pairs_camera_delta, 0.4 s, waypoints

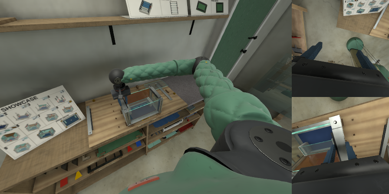R -155 41 672, 0 73 69, -89 31 -33, 32. L -731 49 95, 0 73 69, 89 -31 33, 110. Base. Head -27 43. Camera 1539, 0 -72 -69

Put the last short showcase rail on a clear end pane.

R: position x=+1 y=+4 z=+4 rotation rx=+0.0 ry=+0.1 rz=+0.3 grip=-32 | L: position x=+0 y=+0 z=+0 rotation rx=+0.0 ry=-0.1 rz=+0.0 | base forward=+0 left=+0 turn_left=+0.0 | head pan=+0.1 tilt=+0.0
